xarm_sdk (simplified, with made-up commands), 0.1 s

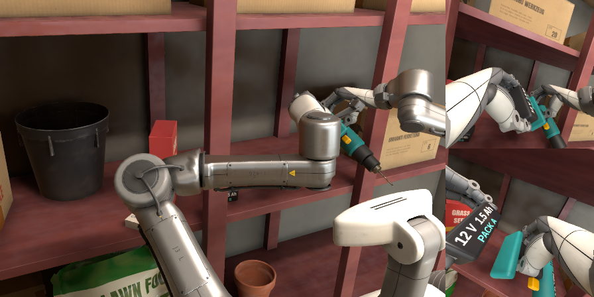R 536 -239 247, 35 33 -88, 92 7 39, 35, tips 14 22 134, 25 74 135, 6 74 135, -10 74 131. L 471 -160 299, 39 -79 -47, -89 -18 -43, 79, tips 11 -5 134, 25 -99 136, 7 -100 136, -11 -100 132. Camera -264 486 612, 82 -42 -39, -44 -89 4
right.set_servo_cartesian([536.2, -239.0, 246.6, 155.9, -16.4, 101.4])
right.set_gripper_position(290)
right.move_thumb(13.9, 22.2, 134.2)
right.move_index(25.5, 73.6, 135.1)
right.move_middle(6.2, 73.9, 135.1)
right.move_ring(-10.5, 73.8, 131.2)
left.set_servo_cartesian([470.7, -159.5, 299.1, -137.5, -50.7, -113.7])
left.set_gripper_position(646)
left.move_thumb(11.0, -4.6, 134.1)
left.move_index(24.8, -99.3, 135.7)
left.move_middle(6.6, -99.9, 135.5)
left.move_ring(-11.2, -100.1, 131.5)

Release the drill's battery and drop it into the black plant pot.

right.set_servo_cartesian([535.0, -239.1, 249.0, 156.2, -15.4, 101.4])
right.set_gripper_position(169)
right.move_thumb(21.9, 75.2, 108.2)
right.move_index(22.3, 46.1, 124.2)
right.move_middle(6.2, 60.1, 130.1)
right.move_ring(-10.4, 67.4, 129.7)
left.set_servo_cartesian([469.5, -158.6, 300.1, -137.5, -50.6, -113.8])
left.set_gripper_position(524)
left.move_thumb(14.1, -59.6, 121.1)
left.move_index(22.9, -65.7, 132.7)
left.move_middle(6.6, -81.3, 133.4)
left.move_ring(-11.3, -92.2, 132.0)
